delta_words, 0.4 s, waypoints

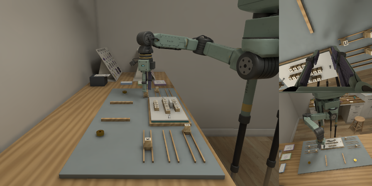R 30 245 887, 1 100 -1, 35 0 94, 38. Base. Camera 340, 0 30 95, 100 2 0

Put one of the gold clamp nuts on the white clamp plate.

R left 61 away 75 ccw 40 B500500500
